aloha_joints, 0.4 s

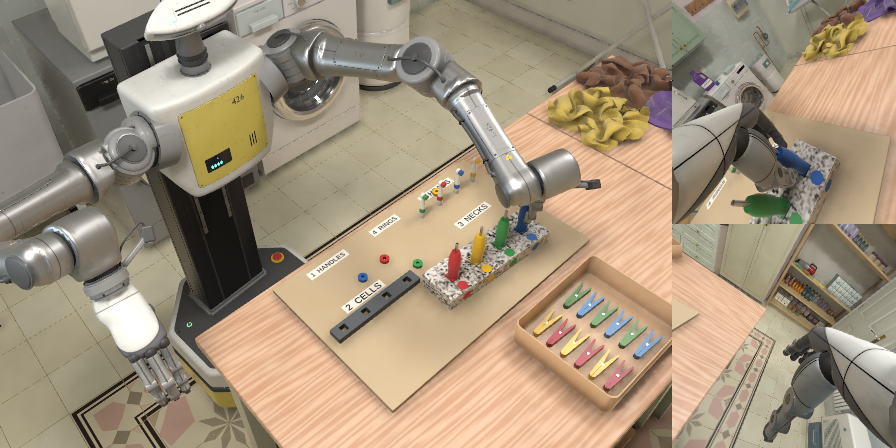R joints 47 96 -19 101 -95 82 -148, 553 -453 249, 0 0 -100, 98 -17 0, 104, tips 9 -10 133, 25 112 135, 7 113 135, -11 113 131. L joints 103 35 -117 48 120 -109 163, 727 327 109, 0 0 -100, 77 -64 1, 20, tips 14 -26 134, 16 -76 136, 7 -47 80, -11 -43 71. Torso joints 620. Base. Camera 1128 -572 1076, -51 45 -73, 70 71 -6
[1.793, 0.602, -2.036, 0.844, 2.092, -1.910, 2.842, 0.19, 0.014, -0.026, 0.134, 0.016, -0.076, 0.136, 0.007, -0.047, 0.080, -0.011, -0.043, 0.071, 0.819, 1.671, -0.334, 1.757, -1.660, 1.424, -2.589, 1.00, 0.009, -0.010, 0.133, 0.025, 0.112, 0.135, 0.007, 0.113, 0.135, -0.011, 0.113, 0.131, 0.620, 0.000, 0.000, 0.000]

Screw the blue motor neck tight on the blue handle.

[1.794, 0.604, -2.038, 0.858, 2.077, -1.901, 2.821, 0.10, 0.015, -0.031, 0.134, 0.016, -0.069, 0.136, 0.007, -0.047, 0.080, -0.011, -0.043, 0.071, 0.819, 1.671, -0.334, 1.756, -1.660, 1.424, -2.590, 1.00, 0.009, -0.010, 0.133, 0.025, 0.112, 0.135, 0.007, 0.113, 0.135, -0.011, 0.113, 0.131, 0.620, 0.000, 0.000, 0.000]
